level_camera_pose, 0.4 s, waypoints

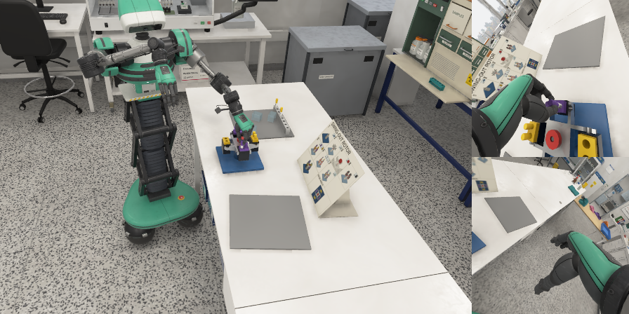R -238 791 1423, 0 100 0, 46 0 -89, 96, tips 15 -12 123, 21 106 124, 4 106 125, -13 107 122, -28 104 102. L 85 1068 1509, 2 100 0, -68 1 73, 2, tips 16 -35 124, 16 -60 125, 6 -45 63, -11 -42 56, -22 -41 51. Base. Camera 1245, 3 61 79, 100 -5 0
R440698606500600500546500411096t500500500i500500500m500500500r500500500l500500500 L521767627502600500432501573002t500500500i500500500m500500500r500500500l500500500 B500500500

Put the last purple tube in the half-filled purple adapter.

L521771627502600500432501573000t501488496i502511496
